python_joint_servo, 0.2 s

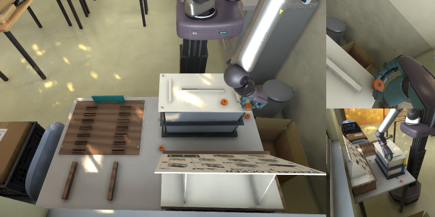R joints -40 59 -34 109 -91 -64 25, 413 189 258, 1 0 -100, -17 99 0, 20, tips 14 28 124, 24 63 125, 6 62 125, -10 43 56, -22 42 51. Torso joints 928. Base. Camera 887 -115 917, -57 -7 -82, -3 100 -6
arm.servo_j([-0.698, 1.024, -0.596, 1.902, -1.585, -1.119, 0.428])
arm.gripper.move(0.020)
arm.move_thumb(0.014, 0.028, 0.124)
arm.move_index(0.024, 0.063, 0.125)
arm.move_middle(0.006, 0.062, 0.125)
arm.move_ring(-0.010, 0.043, 0.056)
arm.move_little(-0.022, 0.042, 0.051)
torso.move(0.928)
base.move(0.000, 0.000, 0.000)

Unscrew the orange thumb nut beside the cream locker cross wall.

arm.servo_j([-0.721, 1.113, -0.627, 1.664, -1.954, -1.317, 0.248])
arm.gripper.move(0.005)
arm.move_thumb(0.015, 0.048, 0.118)
arm.move_index(0.022, 0.054, 0.123)
arm.move_middle(0.006, 0.056, 0.122)
arm.move_ring(-0.011, 0.042, 0.056)
arm.move_little(-0.021, 0.042, 0.051)
torso.move(0.930)
